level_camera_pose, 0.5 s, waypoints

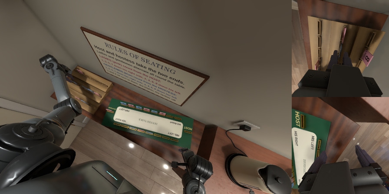R 221 738 -92, 0 100 0, 23 0 -97, 94. L -579 761 450, 1 100 0, 46 0 89, 20. Base. Camera 1674, 0 93 37, 100 0 0
R555684227500600500523500403094 L355690363501600500546500589020 B500500500

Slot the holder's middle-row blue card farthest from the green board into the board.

L355698363500600500546499589020
